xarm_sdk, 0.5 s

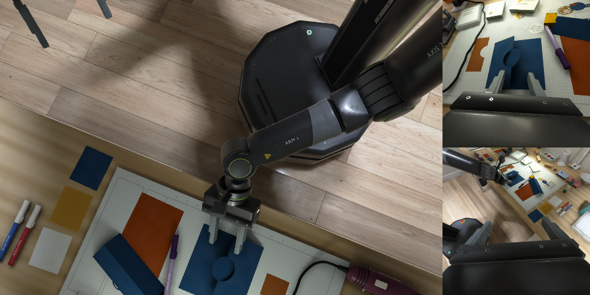R 605 -72 267, -5 77 -63, 98 16 12, 110. L 505 381 27, 40 66 -63, 69 -68 -26, 49. Camera 504 357 953, -7 -18 -98, -92 39 0
right.set_servo_cartesian([605.2, -72.1, 267.2, 169.2, -49.9, 107.4])
right.set_gripper_position(850)
left.set_servo_cartesian([505.5, 380.6, 27.3, -157.4, -46.7, 28.8])
left.set_gripper_position(379)

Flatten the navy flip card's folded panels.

right.set_servo_cartesian([606.2, -72.6, 266.7, 169.3, -49.8, 107.3])
left.set_servo_cartesian([504.1, 382.1, 17.8, -178.1, -48.3, 44.0])
left.set_gripper_position(384)
